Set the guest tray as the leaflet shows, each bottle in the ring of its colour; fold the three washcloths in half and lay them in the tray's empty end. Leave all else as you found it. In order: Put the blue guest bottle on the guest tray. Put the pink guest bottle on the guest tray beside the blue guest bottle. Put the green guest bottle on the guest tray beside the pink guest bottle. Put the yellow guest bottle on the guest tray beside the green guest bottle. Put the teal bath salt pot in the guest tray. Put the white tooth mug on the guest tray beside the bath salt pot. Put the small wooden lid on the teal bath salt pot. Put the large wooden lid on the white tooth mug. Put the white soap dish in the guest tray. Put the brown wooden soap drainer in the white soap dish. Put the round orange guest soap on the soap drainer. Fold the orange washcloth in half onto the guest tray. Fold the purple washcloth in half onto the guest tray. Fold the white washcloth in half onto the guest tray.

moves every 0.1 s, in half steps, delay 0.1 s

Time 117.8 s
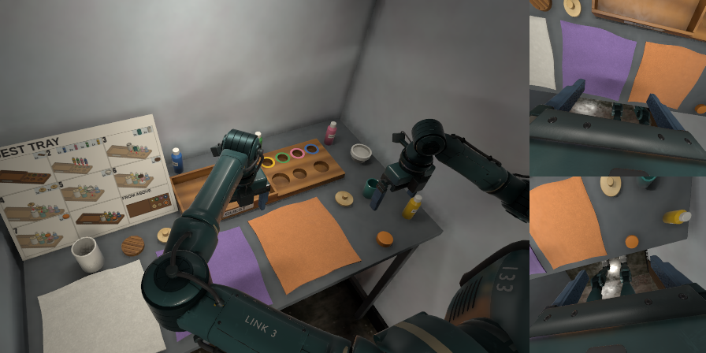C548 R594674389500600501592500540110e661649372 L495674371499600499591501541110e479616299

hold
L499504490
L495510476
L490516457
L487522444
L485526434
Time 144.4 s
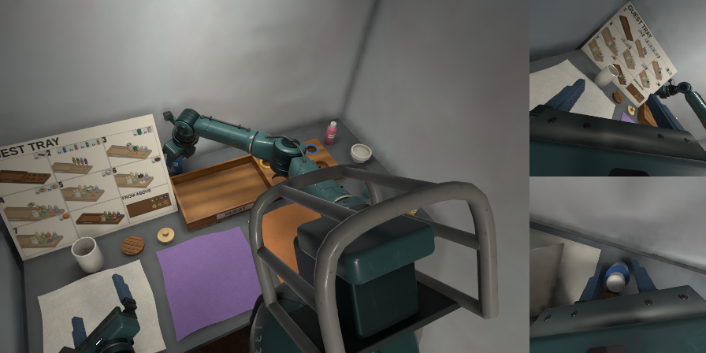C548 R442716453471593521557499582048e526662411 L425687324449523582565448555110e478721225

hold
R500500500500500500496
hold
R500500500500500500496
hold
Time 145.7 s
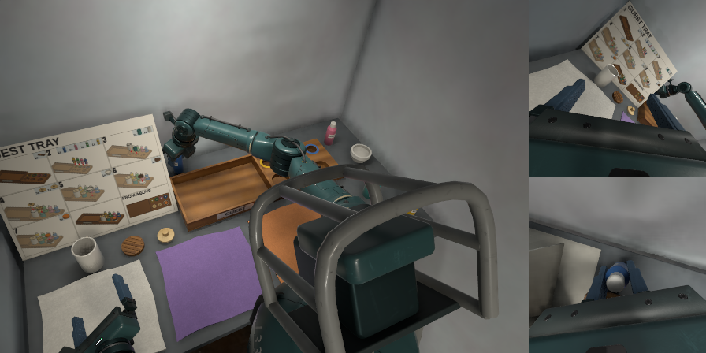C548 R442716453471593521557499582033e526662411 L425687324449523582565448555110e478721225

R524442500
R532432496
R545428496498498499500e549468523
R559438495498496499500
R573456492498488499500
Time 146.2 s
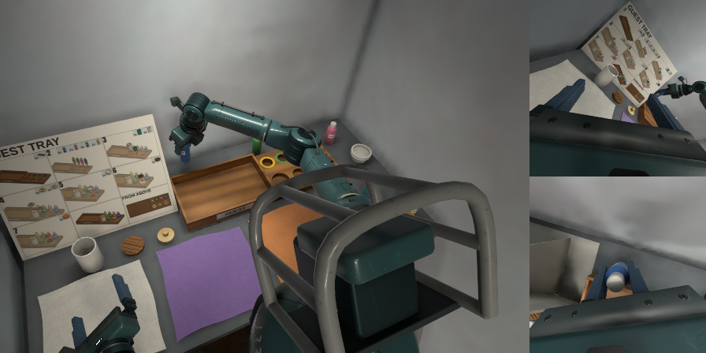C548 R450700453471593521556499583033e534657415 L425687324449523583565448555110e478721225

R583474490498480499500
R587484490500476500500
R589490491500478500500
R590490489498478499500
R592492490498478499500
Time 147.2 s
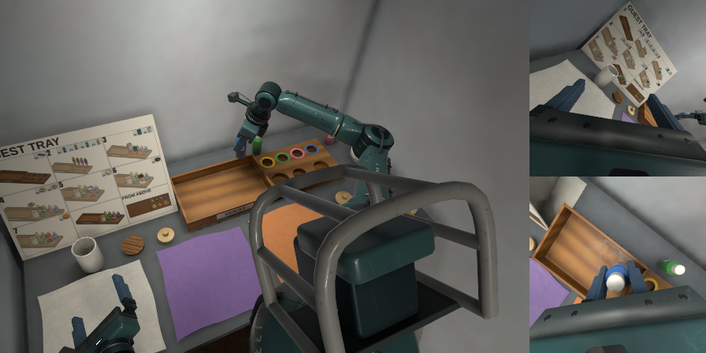C548 R493692450465593509524499597033e580652417 L425687324449523583565448555110e478721225

R581502535498472499500
R582504538500470500500
R582504538500470500500
R582504538500472500500
R581502539501472498500
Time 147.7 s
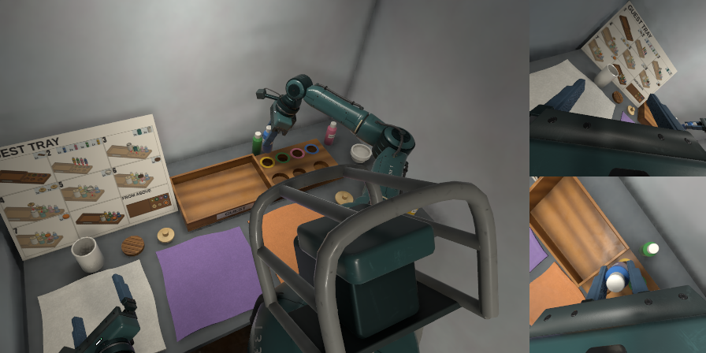C548 R514693459465594499498500600033e592650413 L425687324449523583565448555110e478721225

R581502539503470499500
R582502538502470501500
R582504538500470500500
R582504538500470500500
R577504538501470498500
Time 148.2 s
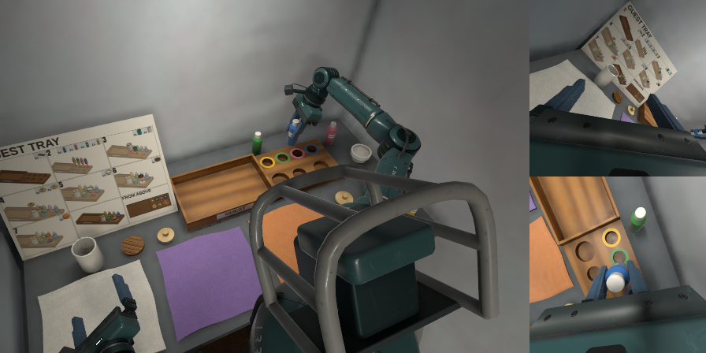C548 R538694470466594489470500595033e595649411 L425687324449523583565448555110e478721225

R574506536501470498500
R563514530501474498500
R552526527503480499500
R538540523
R529550519500496500500
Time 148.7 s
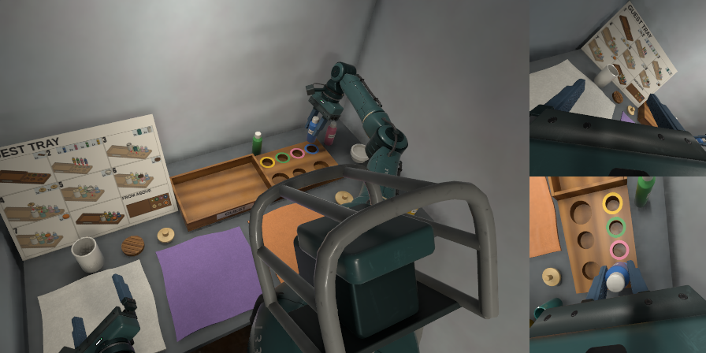C548 R554697477470594483450500587033e588651414 L425687324449523582565448555110e478721225

R518548514
R509536508
R503518503
hold
hold
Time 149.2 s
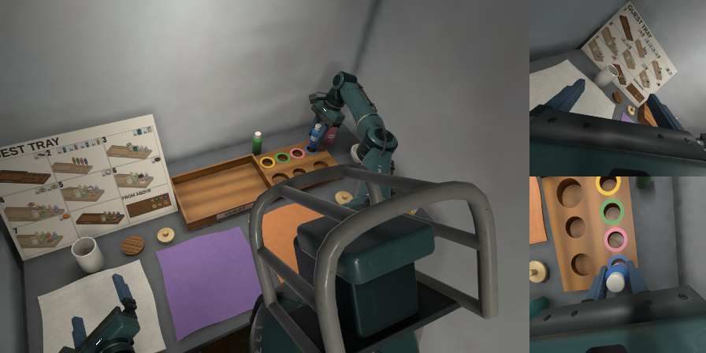C548 R558707481470594482449500586033e583654416 L425687324449523582565448555110e478721225

R500500500
R497502497
R494504493
R494506493
R497508497
R498510499
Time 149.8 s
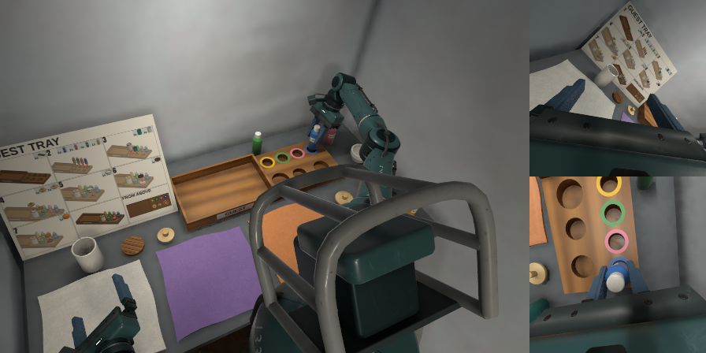C548 R557708480470594482449500586033e585654415 L425687324449523582565448555110e478721225

R500512500
R500512500
R500512500
R500512500
R500512500
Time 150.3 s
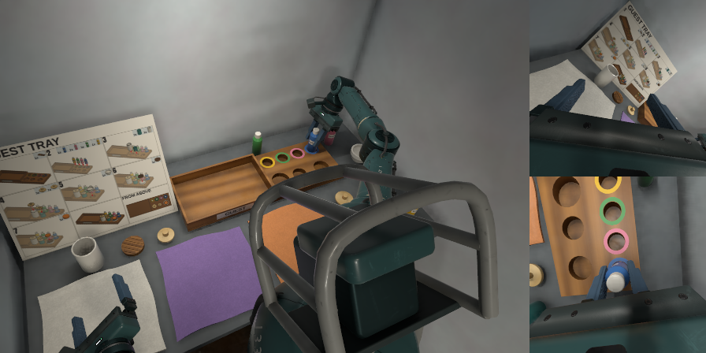C548 R557711479470594482449500586033e585655415 L425687324449523582565448555110e478721225

R500510500
R500510500
R500512500
R500512500
R500512500
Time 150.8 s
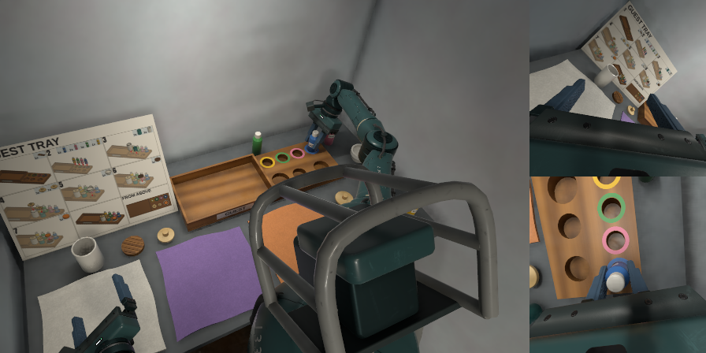C548 R557713479470594482449500586033e584656415 L425687324449523582565448555110e478721225

R500500500
hold
hold
hold
hold
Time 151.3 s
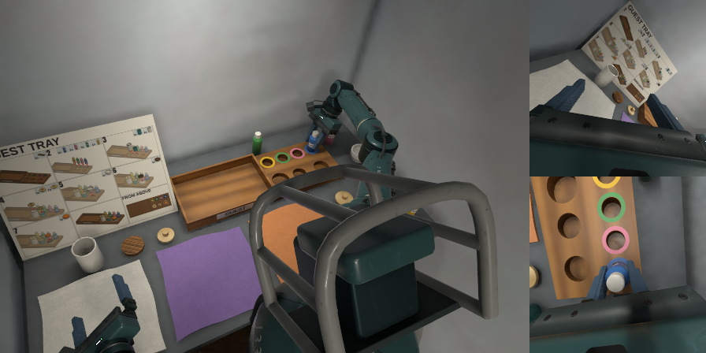C548 R557714479470594482449500586033e584656415 L425687324449524582565448555110e478721225

hold
R500500500500500500527
hold
hold
hold
hold
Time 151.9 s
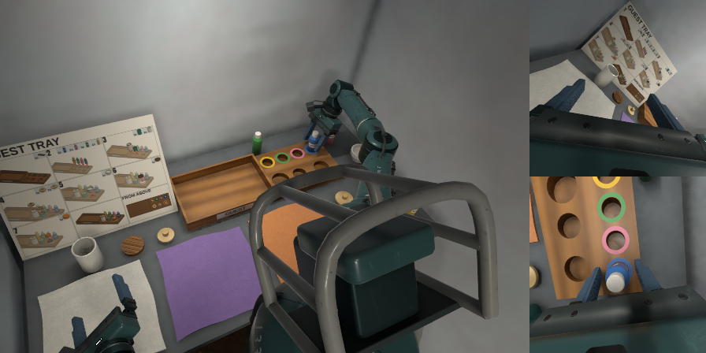C548 R557714479470594482449500586060e584656415 L425687324449523582565448555110e478721225

hold
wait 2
R502482501
R502462501
R506442502
R510434507501496498500
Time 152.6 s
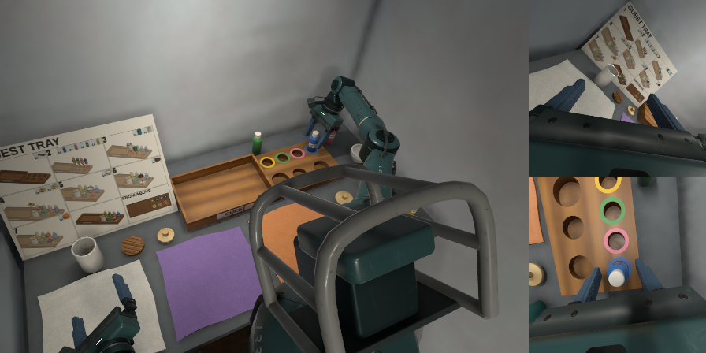C548 R557710480470594482449500586060e585655415 L425687324449523582565448555110e478721225

R518438510506488492500
R519452511510480487500
R524462515511478485500
R528470521511476485500
R526480520513476486500
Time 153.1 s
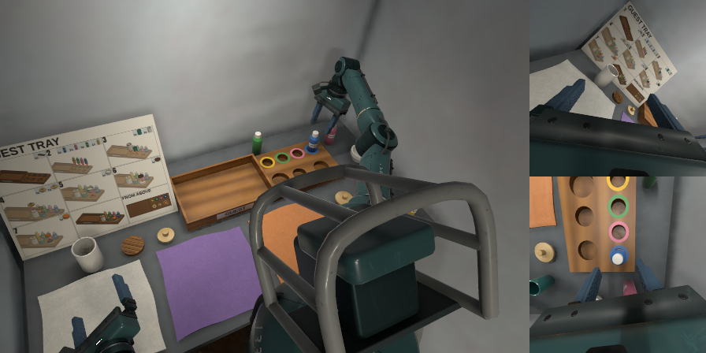C548 R563695483481597485438500578060e582651417 L425687324449523582565448555110e478721225

R523490518514476487500
R521496518516478487500
R518500519518478488500
R516502518518478488500
R516504518517478490500
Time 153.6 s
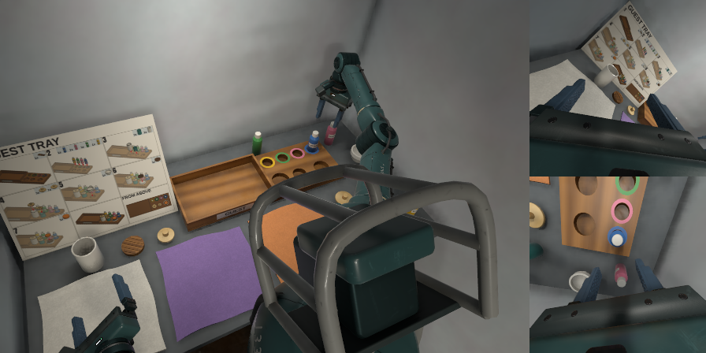C548 R568693488494600496422498563060e582649417 L425687324449523583565448555110e478721225

R518504519517478490500
R517504521518476488500
R517506521518476488500
R517506521517478490500
R517506521517478490500
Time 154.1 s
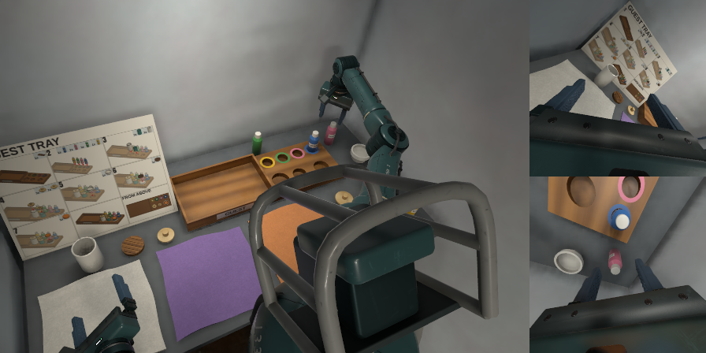C548 R573694493504599512411498545060e588649414 L425687324449523583565448555110e478721225

R515504520517478490500
R512504514515480491500
R509504510512484492500
R508510508509490495500
R508518508
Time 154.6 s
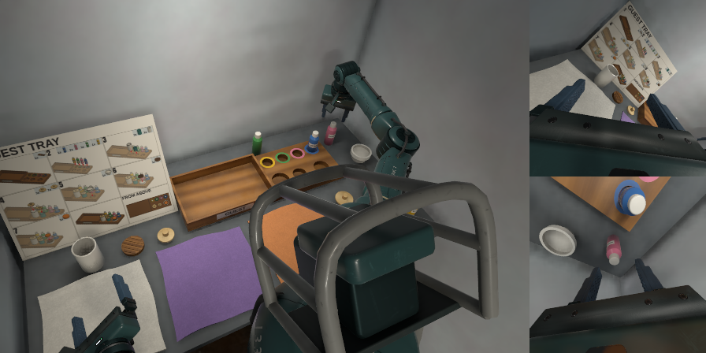C548 R576695497508596526404501528060e594649412 L425687324449523582565448555110e478721225

hold
R501506503
hold
R500500500
R500502500
R502510501
R502520501500498500500
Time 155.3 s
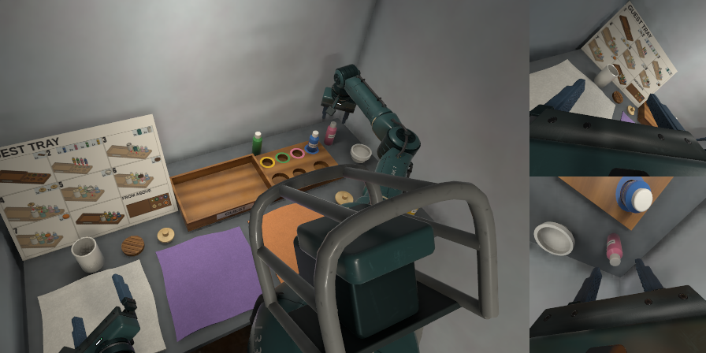C548 R577697498508596527404501528060e595649411 L425687324449523582565448555110e478721225

R504532502
R504540502
R504546502
R504548502
R502544501
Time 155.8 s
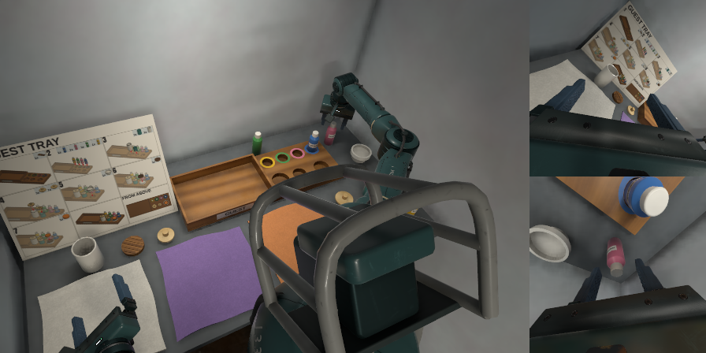C548 R577706498508596527404501527060e594650412 L425687324449523582565448555110e478721225

R500538500
R500528500
R500520500
R500510500
hold
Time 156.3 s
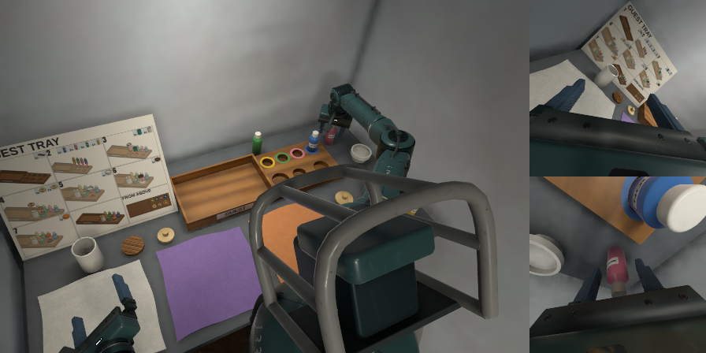C548 R577715498508596527404501527060e593651412 L425687324449523582565448555110e478721225

R500500500
hold
R500500500500500500496
hold
R500500500500500500496
hold
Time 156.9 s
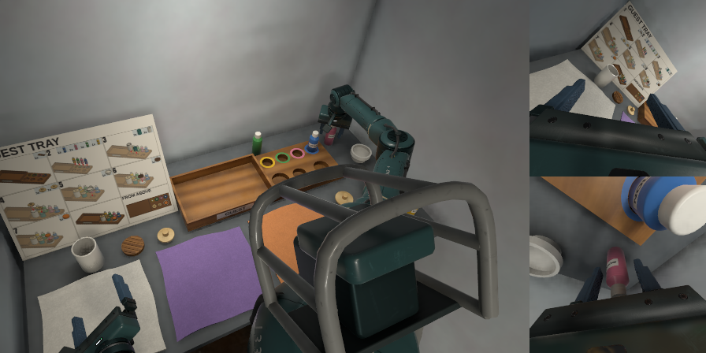C548 R577715498508596527404500527052e593651412 L425687324449523582565448555110e478721225

R500500500500500500496
hold
R500500500500500500496
hold
R500500500500500500496
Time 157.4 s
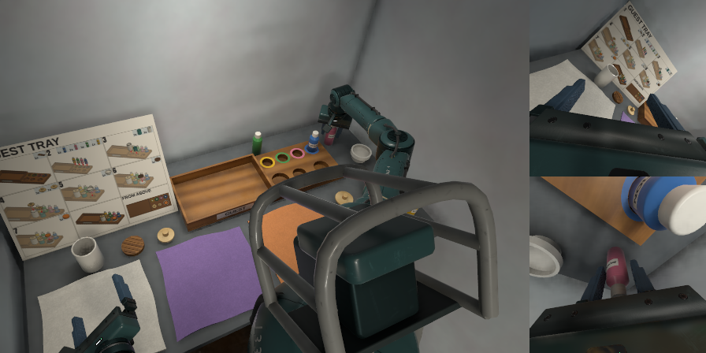C548 R577715498508596527404500527044e593651412 L425687324449523582565448555110e478721225

hold
R500500500500500500496
hold
R500500500500500500496
hold
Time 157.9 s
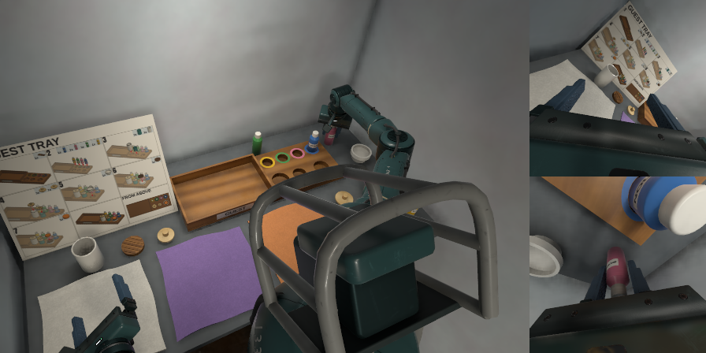C548 R577715498508596527404501527034e593651412 L425687324449523582565448555110e478721225

R500500500500500500496
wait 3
R500482500
R500460500
R500438500
R500424500
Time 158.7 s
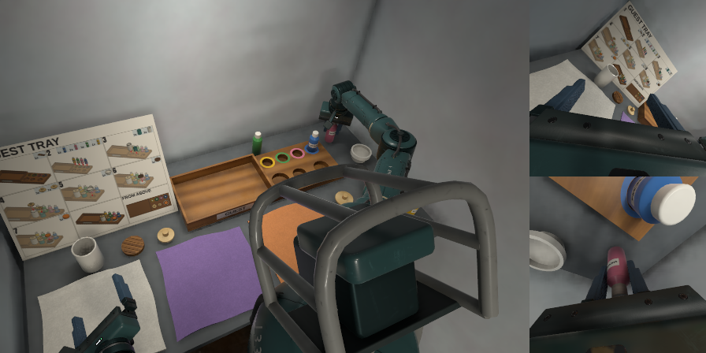C548 R578710498508596527404501527033e594651412 L425687324449523582565448555110e478721225

R500416500
R498412499
R492414494
R480422487500502500500
R458446471500508500500
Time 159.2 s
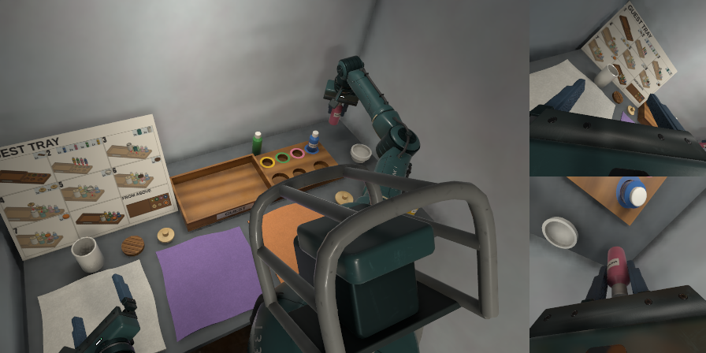C548 R577688497508596527404500527033e594648412 L425687324449523582565448555110e478721225

R440474457501516498500
R430492450501518498500
R428500449498518499500
R427502447497516501500
R427506447499516502500
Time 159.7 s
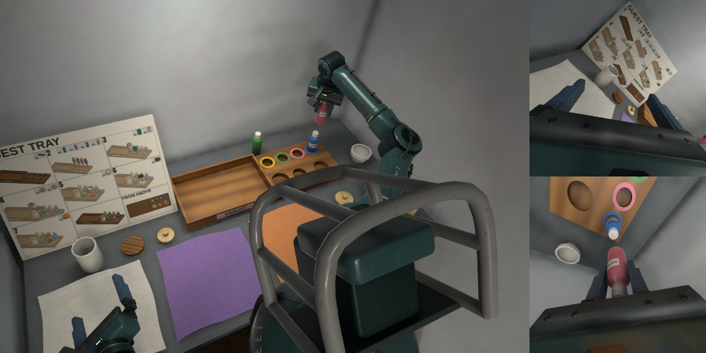C548 R562683487512596527408501539033e595648411 L425687324449523582565448555110e478721225

R432514451499516502500
R438530456500516500500
R458556471
R482576486
R497580497
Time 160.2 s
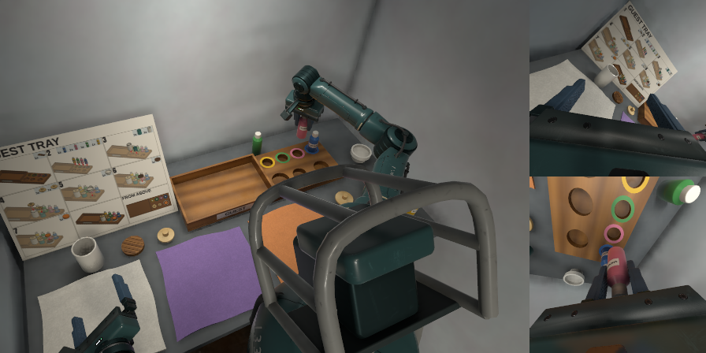C548 R546689476515595526413500550033e593649412 L425687324449524582565448555110e478721225

R500570500499500502500
R500552500
R500536500
R502518501
hold
